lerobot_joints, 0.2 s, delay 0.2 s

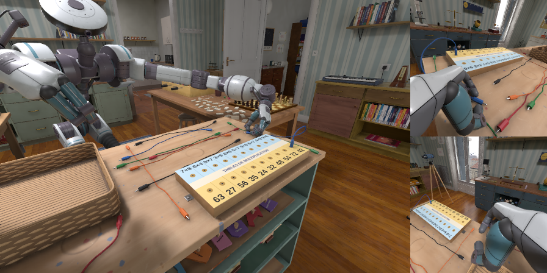R joints 119 71 -67 108 90 -61 47, 762 -307 242, 0 48 -88, 100 -1 0, 11, tips 24 36 133, 26 81 135, 8 54 93. L joints 110 45 -77 48 133 -76 -32, 878 348 3, -41 -49 -77, -78 63 2, 11, tips 24 -36 134, 26 -81 135, 9 -54 93. Torso joints 281. Camera 1193 -467 372, -53 74 -41, 82 58 -2
{"right_j1.pos": 119.2, "right_j2.pos": 71.2, "right_j3.pos": -66.9, "right_j4.pos": 107.6, "right_j5.pos": 89.7, "right_j6.pos": -61.0, "right_j7.pos": 46.9, "right_grip.pos": 9, "right_thumb_x.pos": 24.3, "right_thumb_y.pos": 36.1, "right_thumb_z.pos": 133.2, "right_index_x.pos": 26.2, "right_index_y.pos": 80.7, "right_index_z.pos": 134.9, "right_middle_x.pos": 8.4, "right_middle_y.pos": 54.4, "right_middle_z.pos": 93.1, "left_j1.pos": 110.4, "left_j2.pos": 45.1, "left_j3.pos": -77.5, "left_j4.pos": 48.2, "left_j5.pos": 132.7, "left_j6.pos": -76.1, "left_j7.pos": -31.9, "left_grip.pos": 10, "left_thumb_x.pos": 24.1, "left_thumb_y.pos": -35.8, "left_thumb_z.pos": 133.5, "left_index_x.pos": 26.0, "left_index_y.pos": -80.6, "left_index_z.pos": 135.1, "left_middle_x.pos": 8.5, "left_middle_y.pos": -54.4, "left_middle_z.pos": 93.0, "t1.pos": 280.9}

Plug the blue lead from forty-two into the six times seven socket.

{"right_j1.pos": 119.3, "right_j2.pos": 71.2, "right_j3.pos": -66.9, "right_j4.pos": 107.6, "right_j5.pos": 89.7, "right_j6.pos": -61.0, "right_j7.pos": 47.0, "right_grip.pos": 9, "right_thumb_x.pos": 23.8, "right_thumb_y.pos": 36.4, "right_thumb_z.pos": 132.9, "right_index_x.pos": 26.4, "right_index_y.pos": 80.3, "right_index_z.pos": 134.6, "right_middle_x.pos": 8.4, "right_middle_y.pos": 54.4, "right_middle_z.pos": 93.2, "left_j1.pos": 110.4, "left_j2.pos": 45.1, "left_j3.pos": -77.5, "left_j4.pos": 48.2, "left_j5.pos": 132.7, "left_j6.pos": -76.1, "left_j7.pos": -31.9, "left_grip.pos": 5, "left_thumb_x.pos": 24.0, "left_thumb_y.pos": -41.8, "left_thumb_z.pos": 133.5, "left_index_x.pos": 25.9, "left_index_y.pos": -80.6, "left_index_z.pos": 135.2, "left_middle_x.pos": 7.7, "left_middle_y.pos": -54.3, "left_middle_z.pos": 93.0, "t1.pos": 280.8}
